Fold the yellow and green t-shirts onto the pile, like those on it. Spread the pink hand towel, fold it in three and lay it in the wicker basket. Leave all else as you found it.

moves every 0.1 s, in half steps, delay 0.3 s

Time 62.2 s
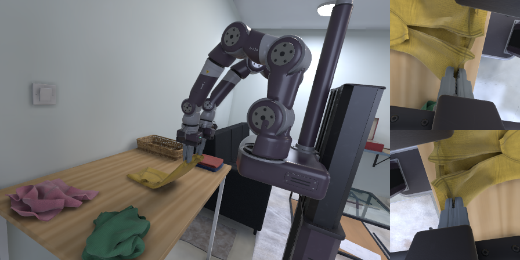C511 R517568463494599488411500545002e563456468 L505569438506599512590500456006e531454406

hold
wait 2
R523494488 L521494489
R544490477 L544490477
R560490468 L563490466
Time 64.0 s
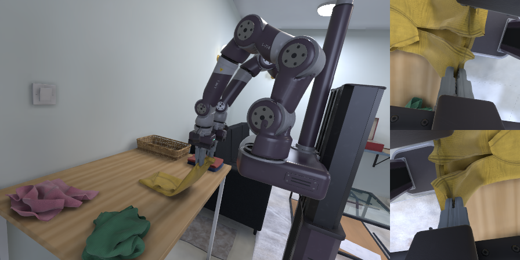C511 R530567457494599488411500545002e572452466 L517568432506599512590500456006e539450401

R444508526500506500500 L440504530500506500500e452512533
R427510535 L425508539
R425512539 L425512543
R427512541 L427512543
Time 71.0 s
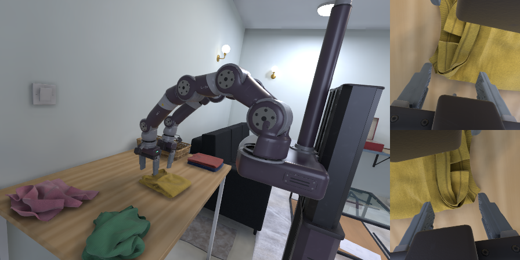C511 R474598486494599488412500547070e529494482 L461598462506599512589500453071e500494425

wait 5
R509514491500500506500 L512514499506500502500
R513532483497502512500 L522530500510500503500
R513540485499502512500 L520536497510498505500
R509534493503502510500 L510532497507498509500
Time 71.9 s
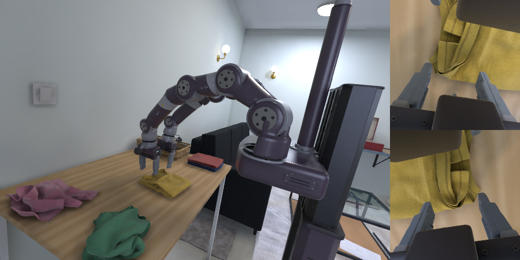C511 R474598486493599488412500547070e529494482 L461598462506599512589500453071e500494425

R504524498505502508500 L502524498505498508500
R498512502503502508500 L498512502505498508500
R487504507503502508500 L487504507505498508500
R479498513505502508500 L477498512505498510500
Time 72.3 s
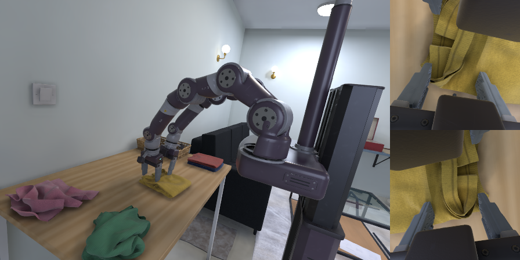C511 R476606483485598489413492548070e530497480 L464606461501598519589507455071e501497424

R471496516505502508500 L471496516505498508500
R469496518503500508500 L469496518503500508500
R467498518504500506500 L469498518
R469500518 L469500518502500502500
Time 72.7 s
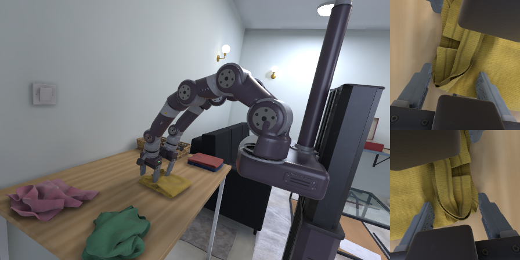C511 R471607486479597492414485549070e530499480 L460607464495597522589515456071e501499424

R469502518 L469500518
R469502518 L469502518
R467500518 L469502518
R469496516500500500500 L469496516
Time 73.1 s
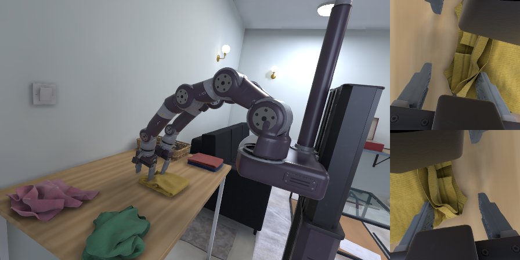C511 R465607489477597493414483549070e528502481 L453607467493597523588517456071e499502424

R479478511498500498500 L477478512498500498500
R492458505496498494500 L492456505496500494500
R510436495493498489500 L512436495495502490500
R529428484491498485500 L529428484493504485500
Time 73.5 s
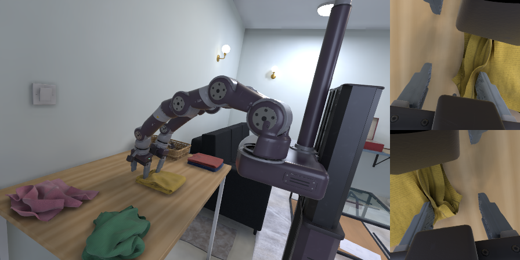C511 R458606493478597493414484549070e526508484 L446606471494597523588516456071e497509426

R548430475491496483500 L546430473491504483500
R554442470491496485500 L556442470491504485500
R542466479495498490500 L542466479493502489500
hold
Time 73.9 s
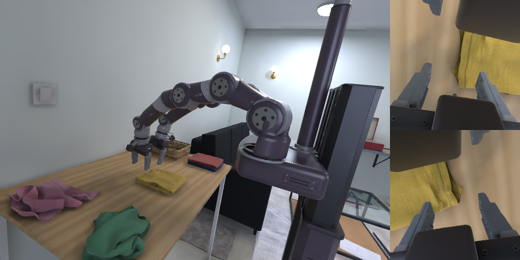C511 R462593490487598487412494548070e527497484 L451593468503598518589506454071e497497425

R504500498 L504500496
hold
R502498498
L504496498
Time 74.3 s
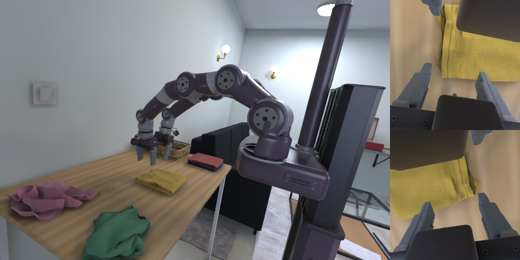C511 R467589488491599485412499547070e528492483 L456589466508598515588500453071e498492425

hold
hold
R502496500 L502496500
hold
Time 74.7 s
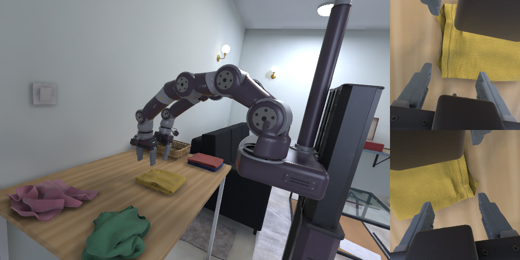C511 R467588488491599485412499547070e528492483 L456589466508598515588500453071e498492424

hold
L504498498
hold
R512506495500498500500 L513506493500498500500
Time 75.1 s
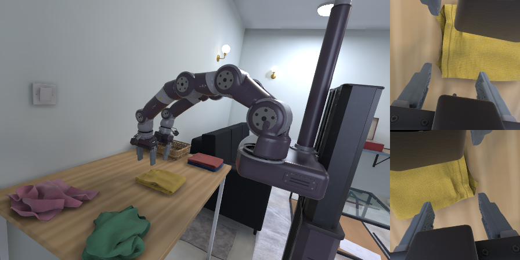C511 R467588488492599485412500547070e528491483 L456588466508598515588500453071e499492424

R529518488502492498500 L531518482498492502500
R543528483504488498500 L548526473496490502500
R547530483504488498500 L554528470496488502500
R547532483504492498500 L552530472496490502500
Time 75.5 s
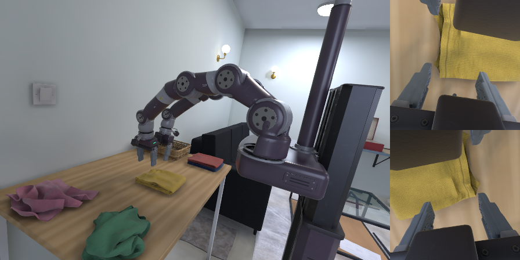C511 R470590487492599485411500545070e528491483 L458590464508599515589500455071e500490424

R543534483 L548534477
R541534483 L543534481
R539534483e511514493 L541534481e504504500
R531534486 L533534484
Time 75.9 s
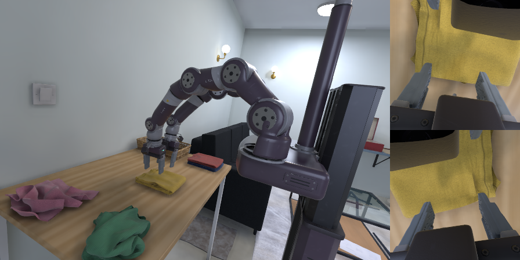C511 R478596484494599487408500540070e530490481 L468596459505599513592500461071e503488424

R519538493 L521538491
R506532498 L506534498
R500524500 L500524500
R500512500 L500512500
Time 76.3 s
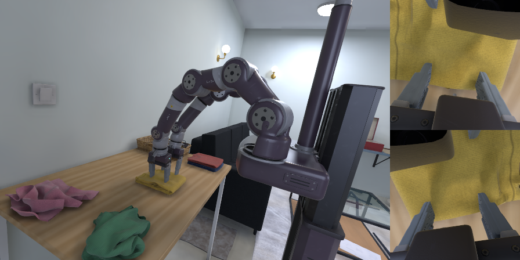C511 R485605481494599487408500540070e532494479 L475605456506599513592500461071e504490425

hold
hold
hold
hold
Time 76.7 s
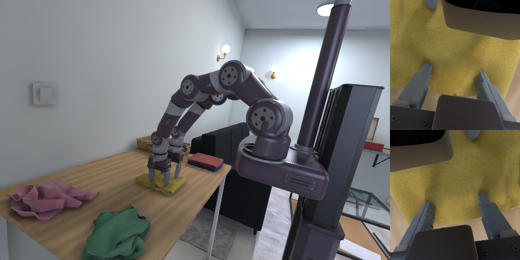C511 R485609481494599487408500540070e531497480 L475609456506599513592500461071e504494425

hold
hold
R500500500 L500500500
hold
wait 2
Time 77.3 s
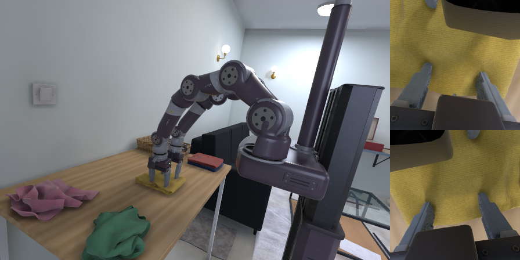C511 R485608481494599487408500540070e531497480 L475609456506599513592500461071e504494425

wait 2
R500502500 L502504498
R500506500 L502506498
R502504498
L500502500
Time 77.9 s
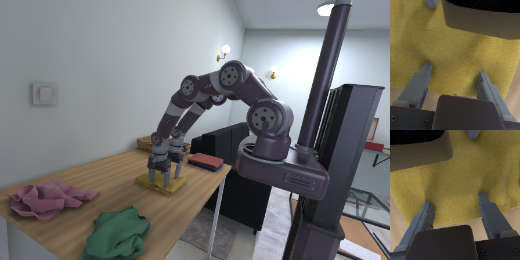C511 R485609481494599487408500540070e531497480 L475609456506599513592500461071e503494425

hold
Le506506494
hold
hold
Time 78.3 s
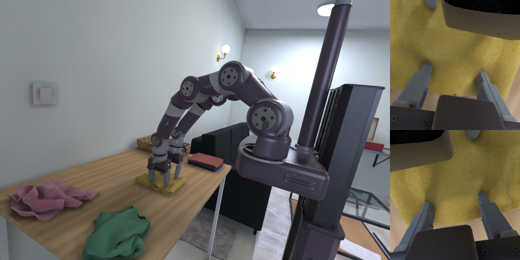C511 R485609481494599487408500540070e531498480 L475610456506599513592500461071e503495425

hold
R500504500 L502502500
R500506500 L502506500
R502506500
hold
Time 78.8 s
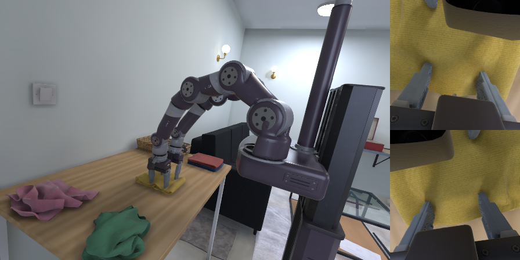C511 R485610481494599487408500540070e531498480 L475610456506599513592500461071e504495425

hold
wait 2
R508502497 L508502497
R517502493 L517502493
R525502490 L527502488
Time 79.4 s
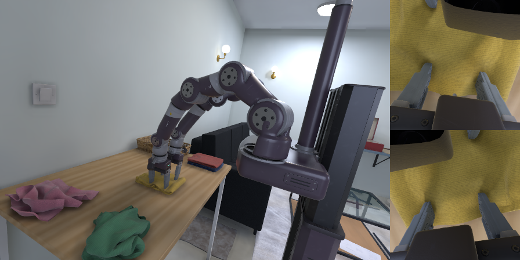C511 R485610481494599487408500540070e530499480 L475610456506599513592500461071e504496425

R533502486 L533502484
R539500483 L539502481
R541502483 L539502481
R529502488 L527502488
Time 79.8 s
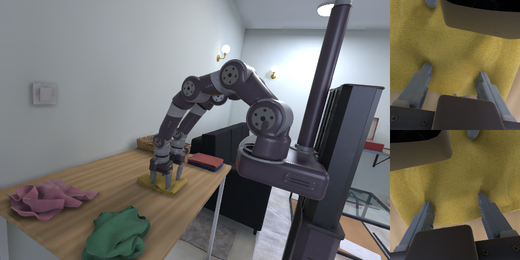C511 R488610480494599487408500540070e531497479 L478610455505599513592500461071e505495425

R514502495 L513502493
hold
L504502498
hold
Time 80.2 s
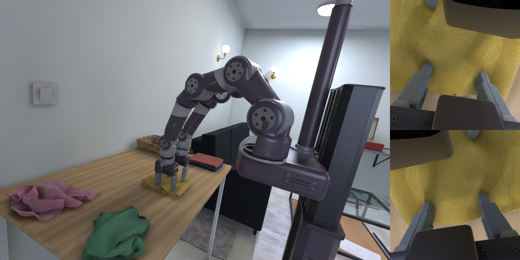C511 R494610477494599487408499540070e534494478 L484610452505599513592500461071e507492424

R506502498 L506502496
R514502495 L515502493
R525502490 L525502488
R539502485 L539502483
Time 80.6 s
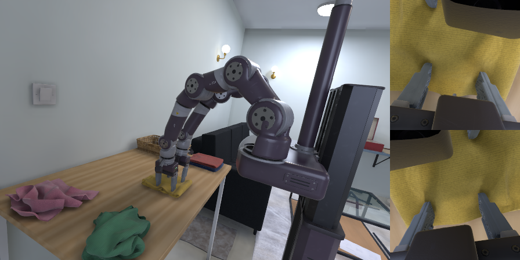C511 R494610477494599487408500540070e534494478 L484610452505599513592500461071e507492424

R550502480 L548502477
R558502476 L556502474
R560502474 L560502472
R562502474 L562502472
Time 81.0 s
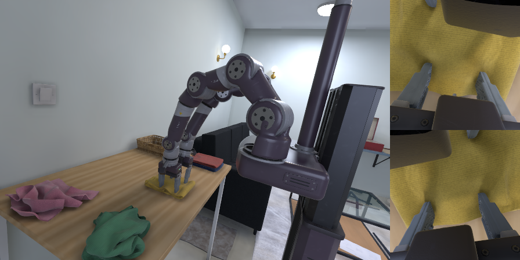C511 R500610474494599487408499540070e536491476 L491610450505599513592500461071e510490424

R564502475 L562502472
R562502476 L560502472
R558504476 L558502472
R552502480 L550502476
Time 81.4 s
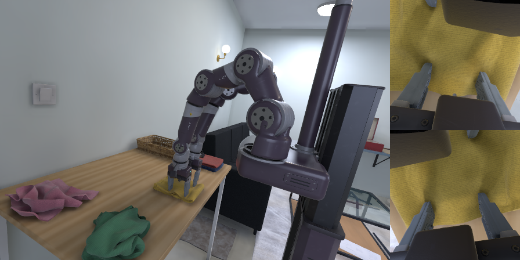C511 R512610469494599487408499540070e542488473 L502610445505599513592500461071e517488421

R545502481 L544502479
R537502487 L535502484
R527500490 L527500488
R517492493 L517492491
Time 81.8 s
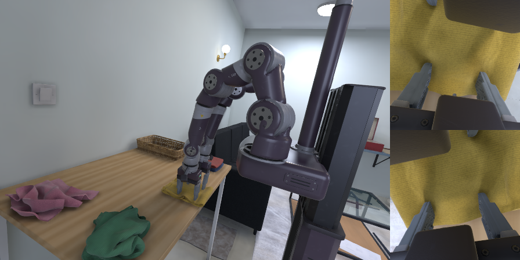C511 R522610465494599487408499540070e548487470 L512610441505599513592500461071e524487418

R510478499 L506478494
R506456506 L497456492
R507440517 L485436487
R516434533504500498500 L466422477500496500500
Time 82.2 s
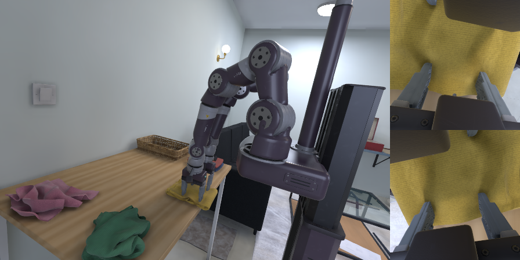C511 R525609464494599487408500540070e551486470 L516609439506599513592500461071e527486417

R522440550508500497500 L448420470500492500500
R522456552508500497500 L444434474498492500500
R519472545506502496500 L451450484498492500500
R519482539504502496500 L457456491498492500500
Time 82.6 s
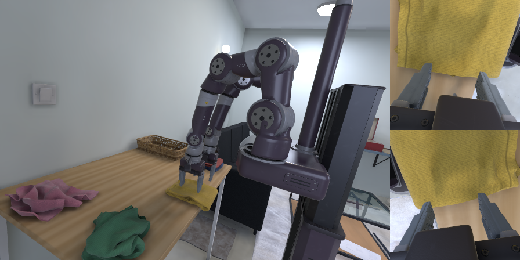C511 R528596470495599490408499539070e554473473 L509594435505599514593500464071e524471411

R521482542506502496500 L457454491500492500500
R526480554508504497500 L451440484500490500500
R531478568508506497500 L447426478500488502500
R535482575508506497500 L453426481498488502500
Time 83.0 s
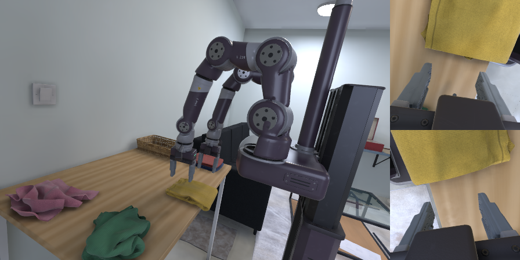C511 R532591480497600493408500540070e555467478 L499584432505599514595500469071e521463408

R533486573510504495500 L465438485498490500500
R523492548 L480464493
Re489494515
hold
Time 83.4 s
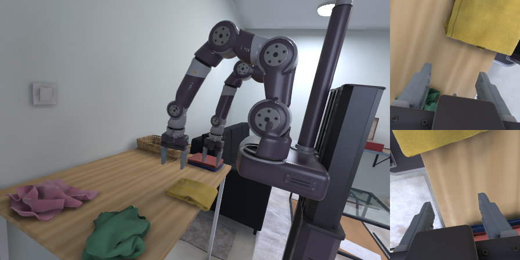C511 R538587494499600499410500543070e556463486 L489569428503599514597500477071e522454402

hold
L502498498
hold
B498502500
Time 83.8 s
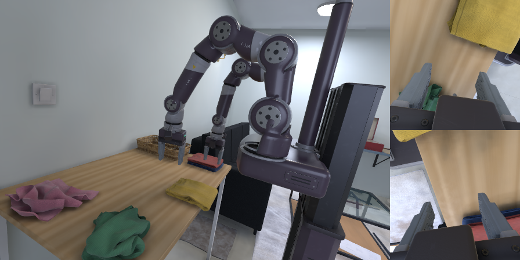C511 R539587496500600500410500544070e555462488 L488568428504599513597500477071e521453402

B491508501
B482516503
B472525504
B463532505
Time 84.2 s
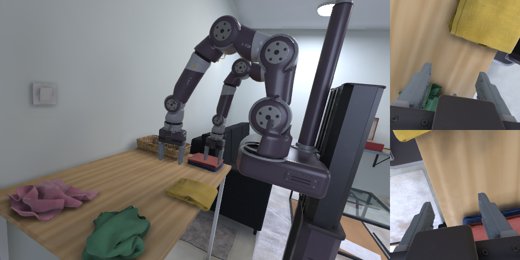C511 R539587495500600500410500544070e556462486 L488568427503599513597500477071e522453400

B456538506
B452542507
B451544507
B451544506
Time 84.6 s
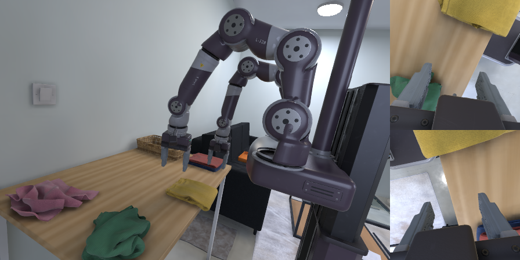C511 R546586476500600500409500542070e562461468 L496568408503599513598500479071e530453382

B453542506
B456538506
B463533505
B471526504
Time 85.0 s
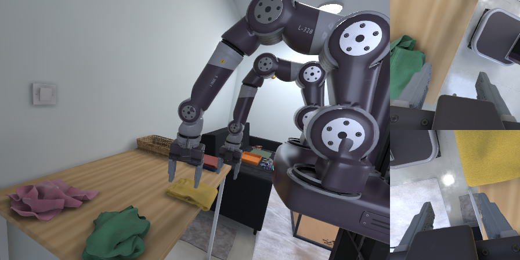C511 R555586450500600500409500541070e572462443 L507568380503599514598500481071e541453356

B480518503
B489509502
hold
R500502506
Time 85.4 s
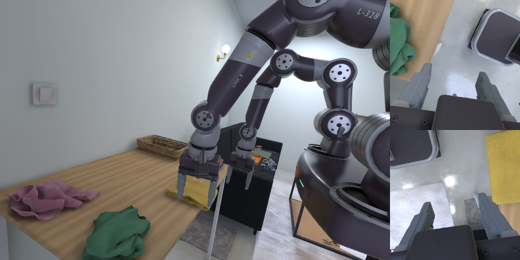C511 R562586433500600501408500539070e578462427 L514568363502599514598500482071e548453339

hold
hold
hold
hold
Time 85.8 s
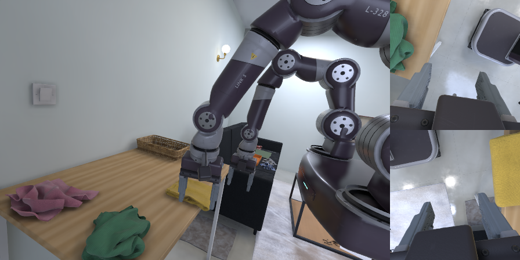C511 R562587434500600500408500539070e578462426 L514568363503599513598500482071e549453338

hold
hold
R498508502505500514495
R496518502512500527500
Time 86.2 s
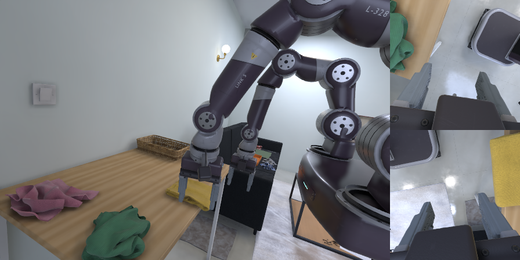C511 R562587433500600500408500539070e578462426 L515568363503599514598500482071e549453338

R496520504516500533495e502520500
R494518504516500535500
R492520505516500535500
R490520505516500535500
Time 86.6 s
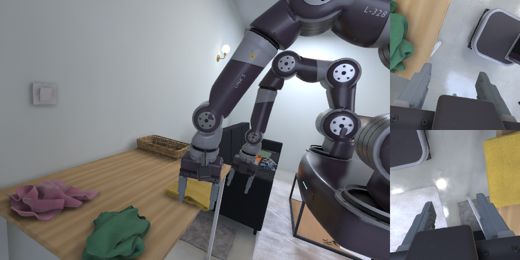C511 R561590434485599507409483539060e579464425 L515568363503599514598500482071e549453338

R490518505516500535500
R490518505516500535500
R490520505516500535500
R490520505514500535500
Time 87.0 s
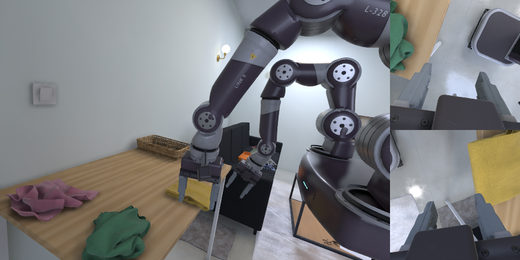C511 R558594435464592516415461536060e579470426 L514568363503599514598500482071e549453338

R487518507516500535500e492576505 Le498500500
R485518507516500535500e485584507 Le496500500
R485520507516500533500
R485520507516500535500
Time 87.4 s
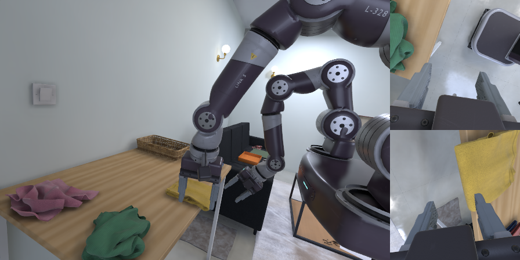C511 R555598437440576526430435530060e577487426 L514568363503599514598500482071e549453338

R488518505516500535500
R488520505516500535500
R485520507516500535500
R485520507516500533500
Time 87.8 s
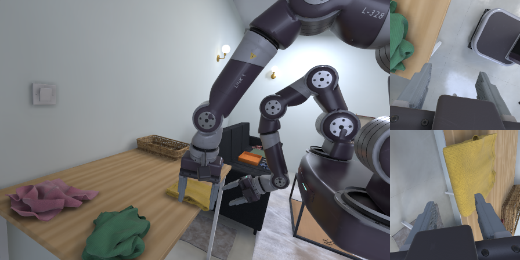C511 R552603438424556533448417522060e577505426 L514568363503599514598500482071e549453338

R483520507516500533500
R485518507514500533500
R494512504509500521500
R500504500e489526509
